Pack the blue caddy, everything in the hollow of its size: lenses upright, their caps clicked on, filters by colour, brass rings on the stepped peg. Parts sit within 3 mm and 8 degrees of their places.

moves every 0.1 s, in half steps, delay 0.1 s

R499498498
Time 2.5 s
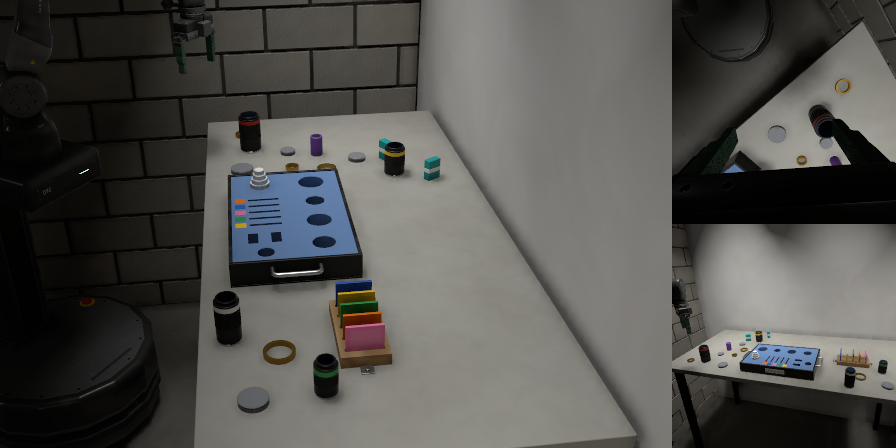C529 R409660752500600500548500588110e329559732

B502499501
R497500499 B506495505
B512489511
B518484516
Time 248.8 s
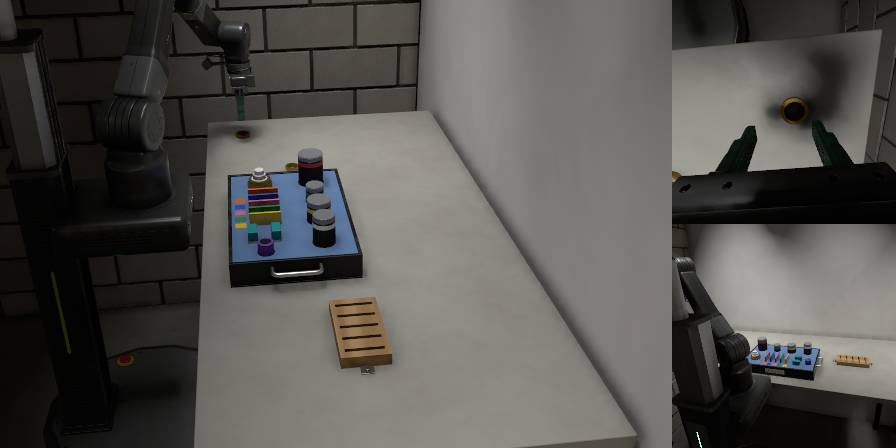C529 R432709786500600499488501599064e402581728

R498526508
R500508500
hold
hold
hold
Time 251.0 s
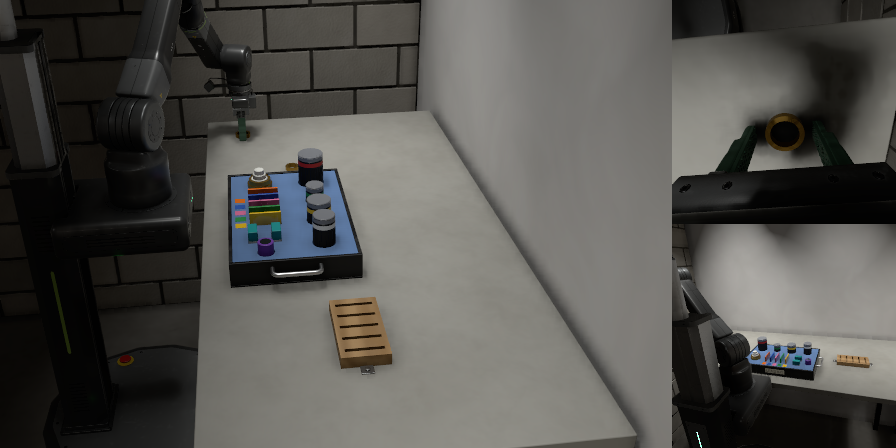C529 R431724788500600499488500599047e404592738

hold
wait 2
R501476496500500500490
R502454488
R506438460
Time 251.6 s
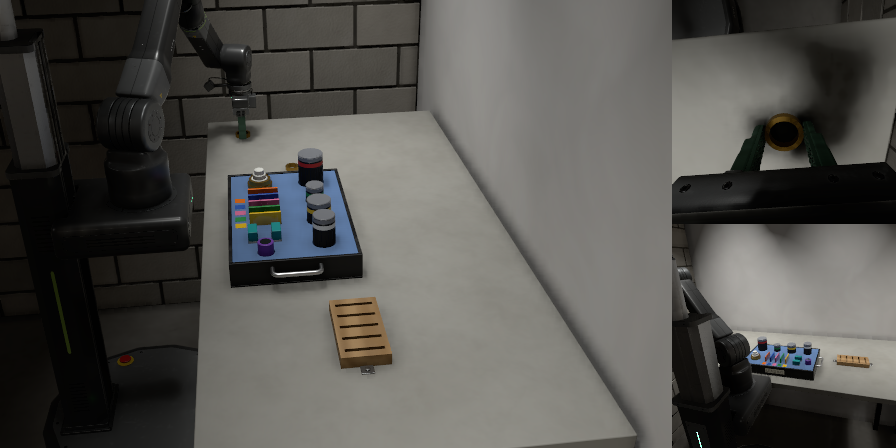C529 R432721787500600499488501599043e403589736

R511434435
R517440414
R519452404500500500500
R518460400
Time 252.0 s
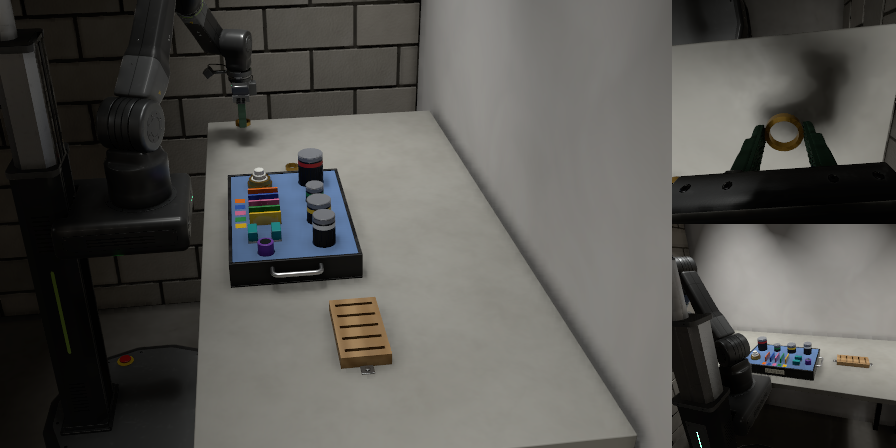C529 R435708773500600500488500599043e404576721

R519466398
R521472396
R521474396
R519476396
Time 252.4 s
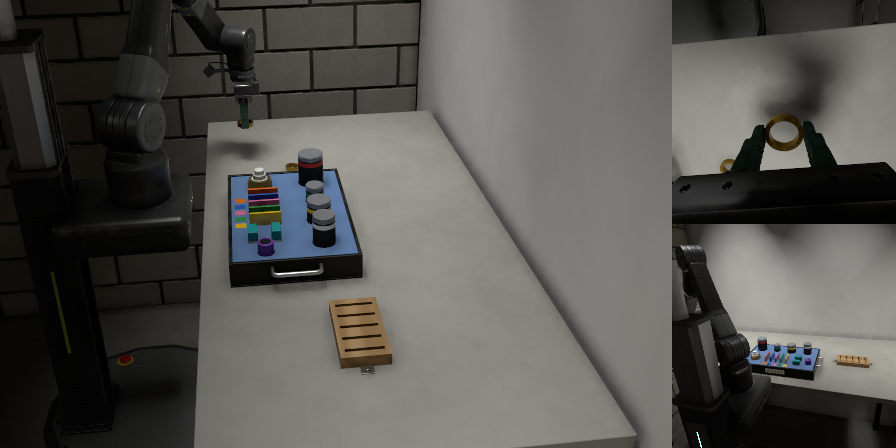C529 R439702751500600500488500599043e405567705

R519476396
R521476396
R521474396
R521474396
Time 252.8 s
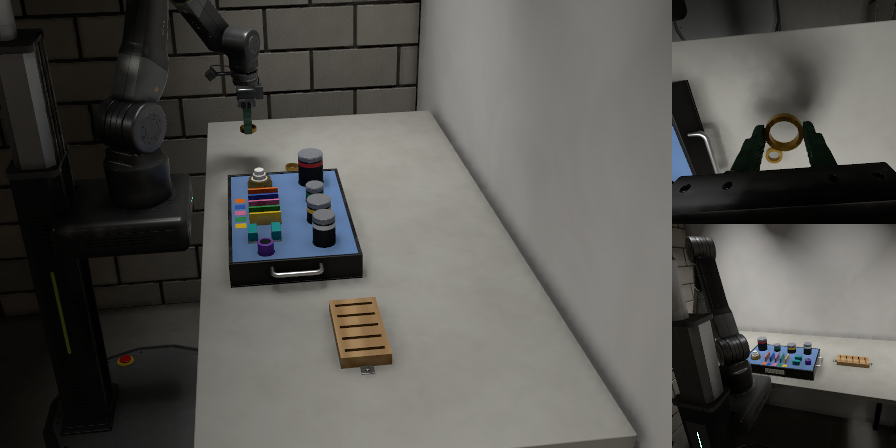C529 R443696728500600500488500599043e404561690

R520476394
R520478394498500500500
R521478394
R523482395
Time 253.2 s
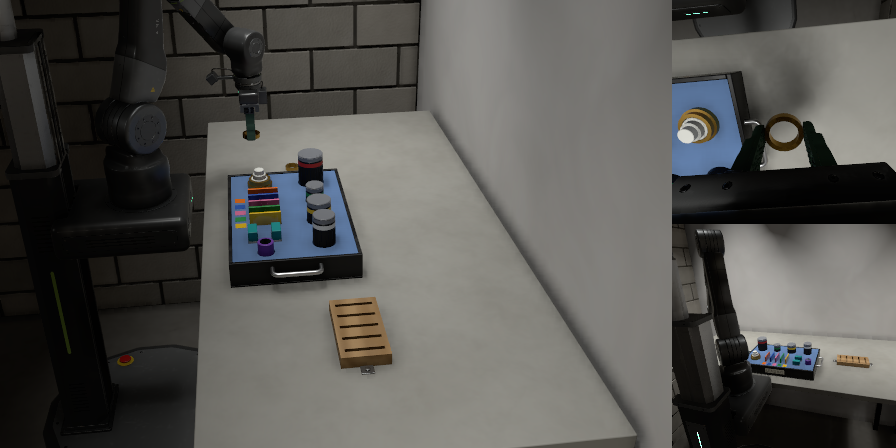C529 R448691706500600500488500599043e401557676

R521488396
R519500404
R517512416
R513526435
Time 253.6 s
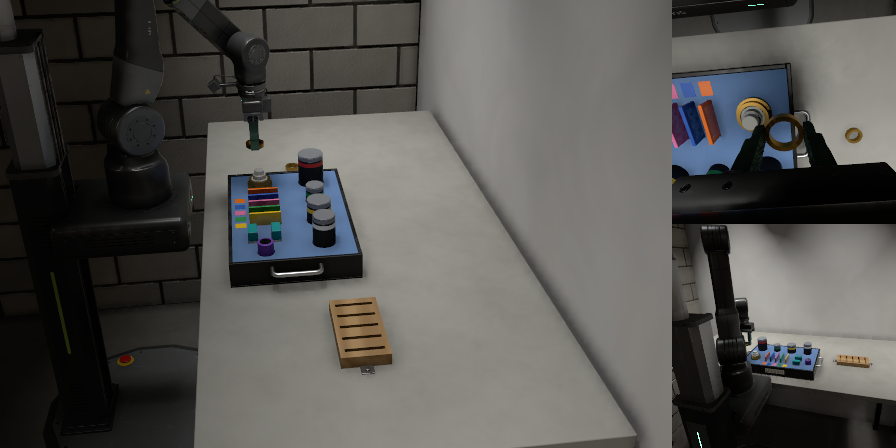C529 R452690684500600500488500599043e401557669

R511536457
R507540477
R504536493
R500522500
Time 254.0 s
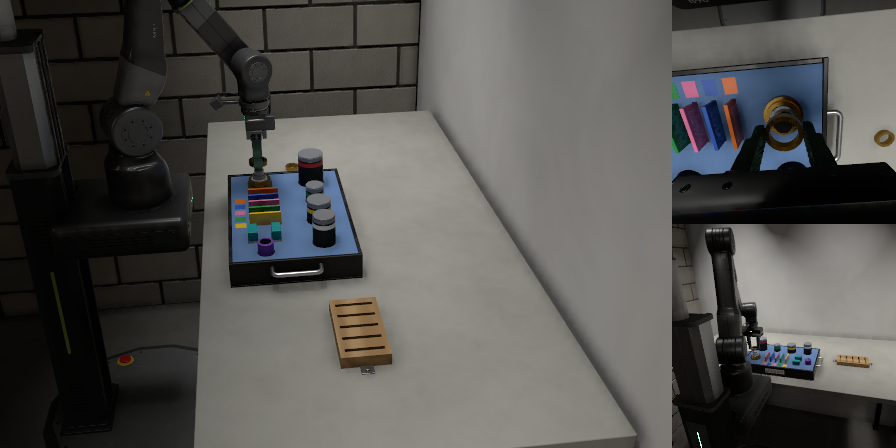C529 R454698676500600500488500599043e410559672

hold
hold
hold
hold
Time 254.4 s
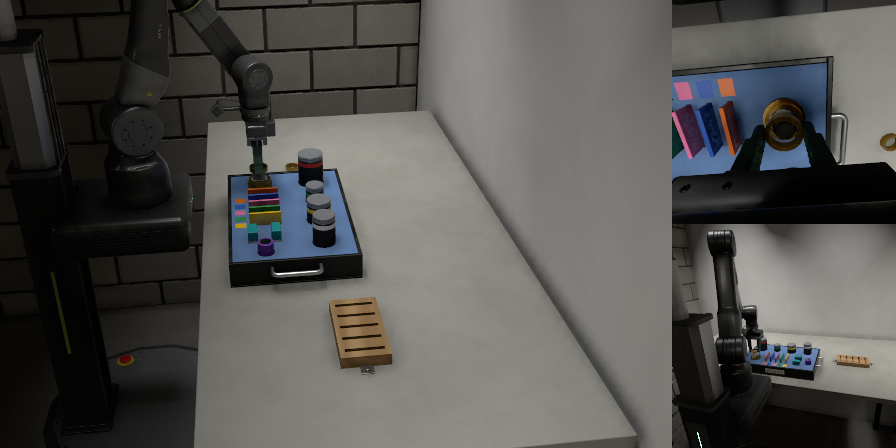C529 R454700676500600500488500599043e411559672

hold
R500500500
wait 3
R500506500
R500512500
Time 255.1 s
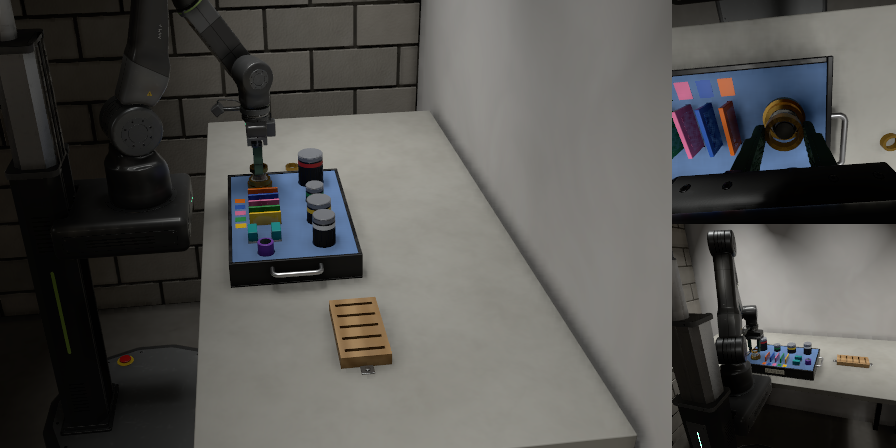C529 R454700676500600500488500599043e411559673

R500514500
R498514500
hold
R500502500
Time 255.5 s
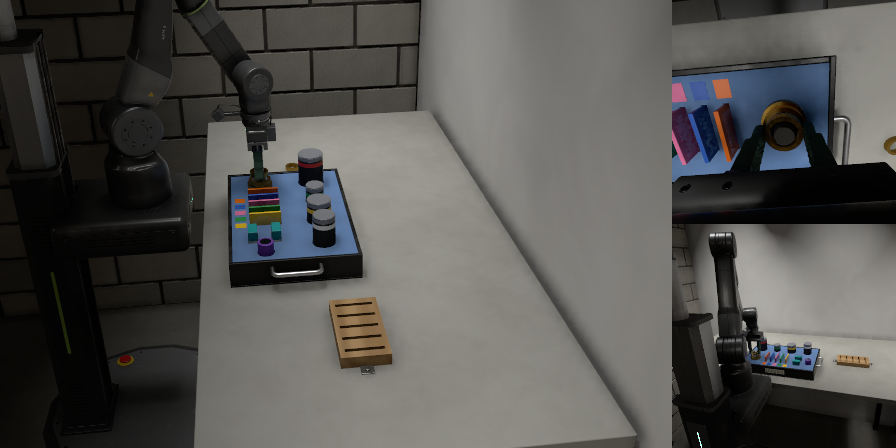C529 R454703676500600500488500599043e415560675

hold
hold
R498502500
R498506500
R500508500
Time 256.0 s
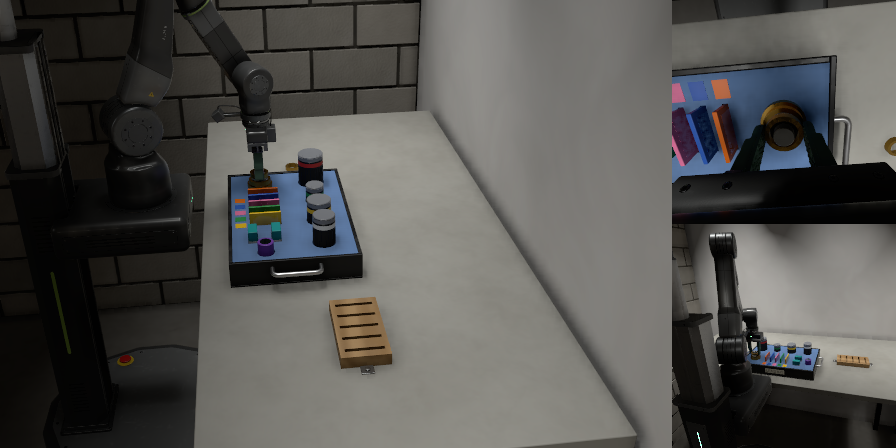C529 R454704676500600500488500599043e416561675

R500506500500500500513
hold
hold
R500500498
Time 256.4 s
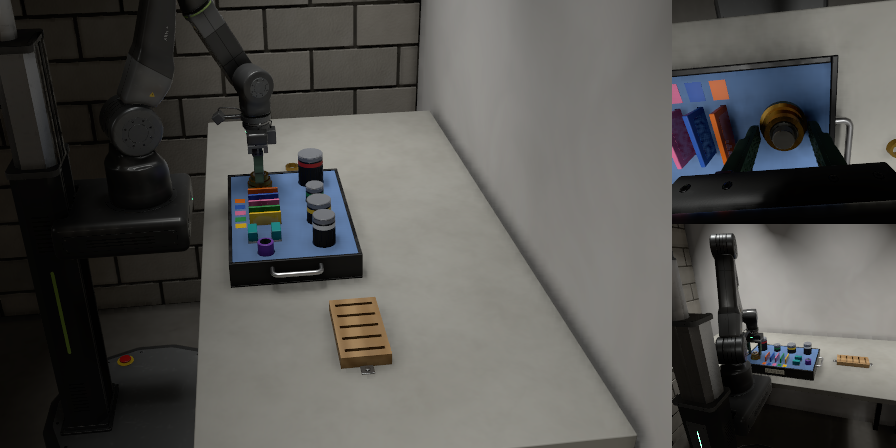C529 R454705676500600499488500599056e417561676

hold
hold
R498500500
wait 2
R500476500
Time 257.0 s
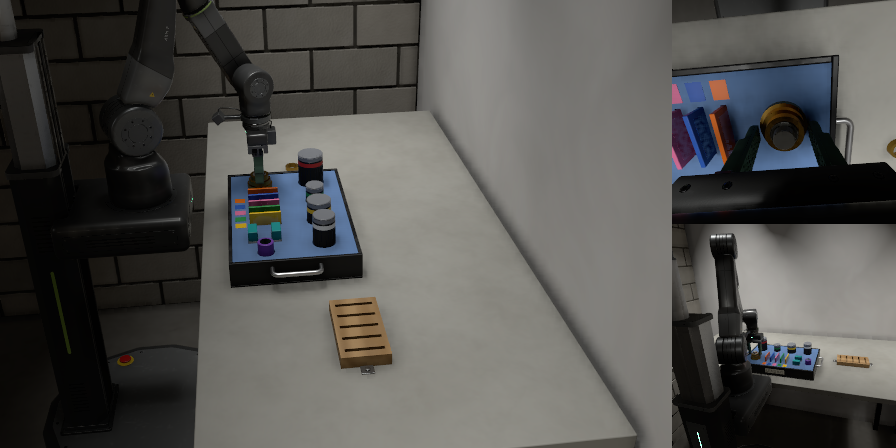C529 R454705676500600500488500599056e418561676

R501452504
R508444532
R519452565
R528474591
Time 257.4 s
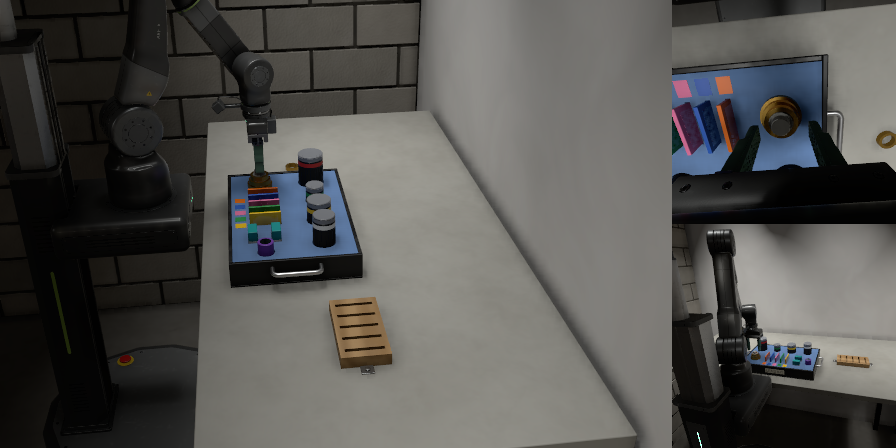C529 R454697679500600500488500599056e409558672

R532498602
R534514605
R534520605
R532528602
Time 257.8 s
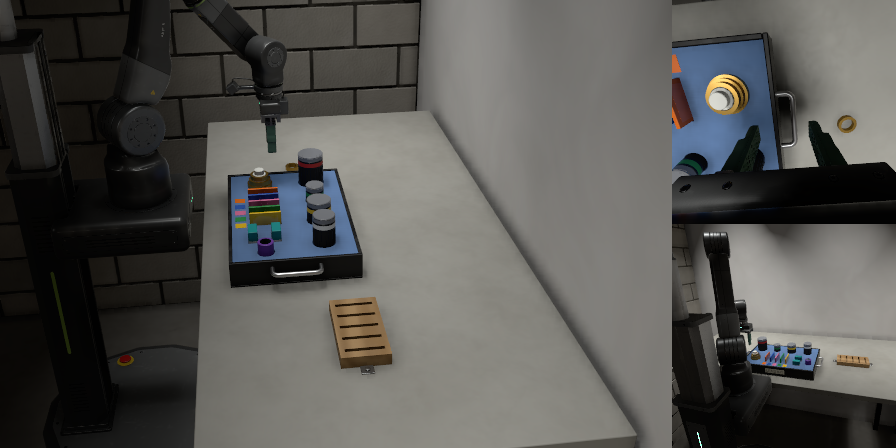C529 R462696703500600499488501599056e414562685

R531536600
R528550591
R524560580
R518560553
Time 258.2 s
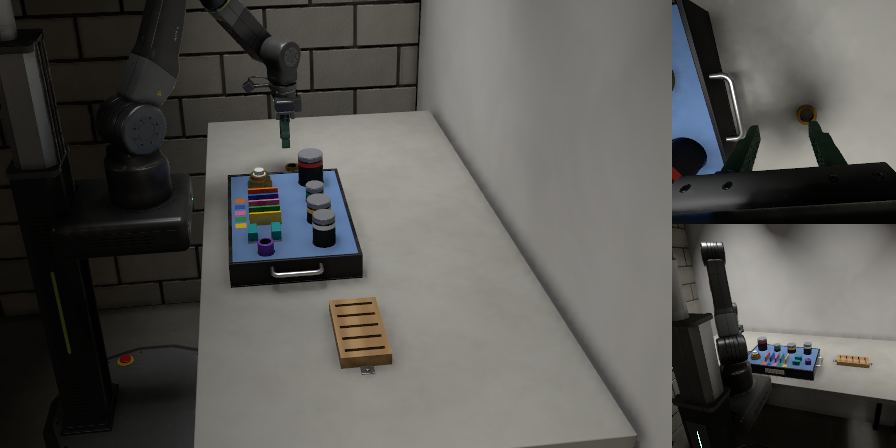C529 R469705724499600499488501599056e424571701

R509550524502500498500
R501528506
hold
hold
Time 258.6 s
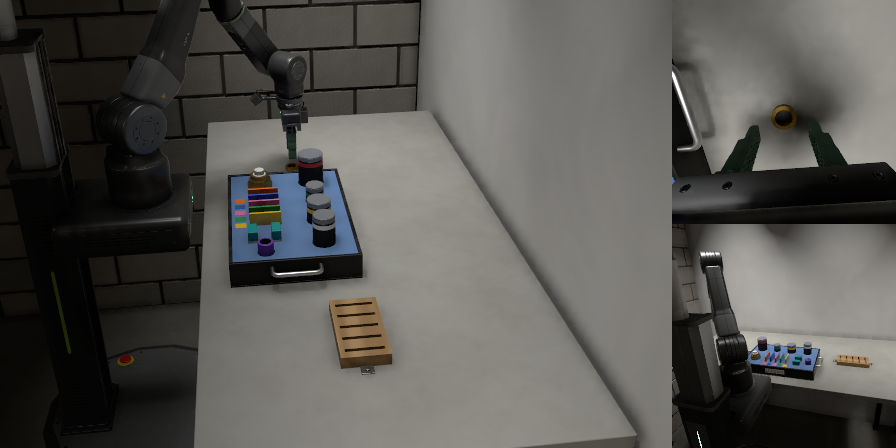C529 R471714730500600499488501599056e428576707

hold
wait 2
R499498496
hold
hold
